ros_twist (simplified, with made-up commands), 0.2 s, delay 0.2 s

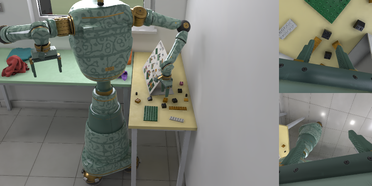R 361 -391 528, 1 0 -100, 0 -100 0, 110. L 245 360 131, -1 1 -100, -100 6 1, 55. Base. Camera 1621 -495 1233, -74 36 -57, 42 91 2

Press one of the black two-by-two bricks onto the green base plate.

right_twist: {linear: {x: 0.000, y: 0.000, z: 0.000}, angular: {x: 0.00, y: 0.00, z: 0.00}}
right_gripper: {position: 0.110}
left_twist: {linear: {x: -0.004, y: 0.012, z: -0.119}, angular: {x: -0.02, y: 0.00, z: -0.32}}
left_gripper: {position: 0.055}
cmd_vel: {linear: {x: 0.000, y: 0.000}, angular: {z: 0.00}}
